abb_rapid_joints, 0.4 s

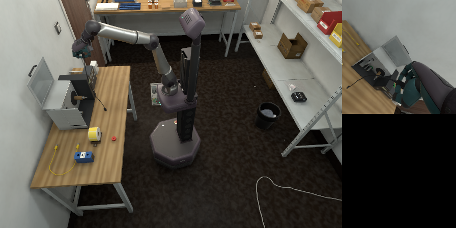R joints 3 19 14 44 -28 84 5, 587 -23 1364, -4 -30 -95, 99 -12 0, 6, tips 17 30 106, 18 58 108, 6 45 63, -10 43 56, -22 42 51. Torso joints 658. Base. Camera 399 1131 2115, -19 -60 -77, -96 30 0
MoveAbsJ [2.7,18.6,14.0,44.3,-28.2,83.9,5.0], vmax, fine, tool0;
g_MoveTo 6.4;
Set_thumb [17.3,30.1,106.2];
Set_index [18.4,58.2,108.0];
Set_middle [6.3,44.8,63.0];
Set_ring [-10.1,42.8,56.0];
Set_little [-22.0,41.6,50.6];
Set_torso [657.9];
Set_base [0.0,0.0,0.0];

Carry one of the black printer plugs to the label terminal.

MoveAbsJ [2.6,18.6,14.0,44.3,-28.2,83.9,5.0], vmax, fine, tool0;
g_MoveTo 0.0;
Set_thumb [16.9,31.8,104.7];
Set_index [19.4,51.2,104.0];
Set_middle [6.3,44.8,62.9];
Set_ring [-10.4,42.2,56.3];
Set_little [-21.4,41.2,50.8];
Set_base [1.7,-52.3,0.9];
